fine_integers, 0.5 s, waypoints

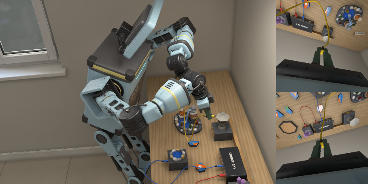R 533 -225 387, 30 8 -95, -26 96 0, 11. L 440 -58 385, 42 20 -89, -42 91 0, 11. Base. Camera 701 -1365 1398, -32 73 -60, 94 33 -10
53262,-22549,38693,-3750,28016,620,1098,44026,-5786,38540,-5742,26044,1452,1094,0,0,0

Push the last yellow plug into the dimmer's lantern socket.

50879,-17801,21987,-4524,28433,661,0,43566,-1264,21690,-5064,26818,1110,40,6,-7,2
